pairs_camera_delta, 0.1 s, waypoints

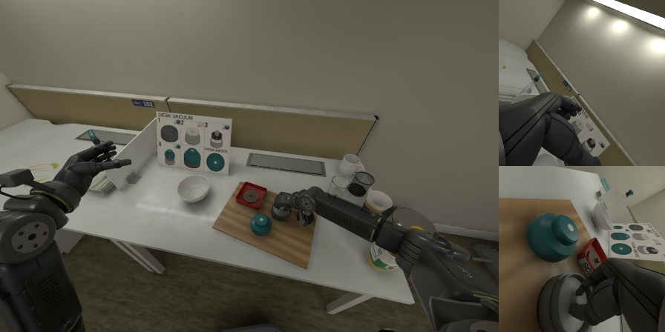R 139 185 776, 12 50 86, -93 -26 27, 6, tips 13 26 104, 14 51 106, 6 37 55, -8 35 50, -18 34 45. L -299 -28 404, 65 -44 62, 75 42 -50, 81, tips 13 10 103, 18 -89 104, 3 -89 105, -11 -90 102, -24 -88 86. Base. Camera 718, 0 -72 -69

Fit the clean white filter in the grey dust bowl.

R: position x=+0 y=-7 z=-7 rotation rx=+0.1 ry=-0.2 rz=-0.2 grip=+3 thumb thumb_x=+1 thumb_y=-2 thumb_z=+0 index index_x=+0 index_y=+2 index_z=+0 middle middle_x=+0 middle_y=+0 middle_z=+0 ring ring_x=+0 ring_y=+0 ring_z=+0 little little_x=+0 little_y=+0 little_z=+1 | L: position x=+0 y=+0 z=-1 rotation rx=+0.1 ry=+0.0 rz=+0.0 | base forward=+0 left=+0 turn_left=+0.0
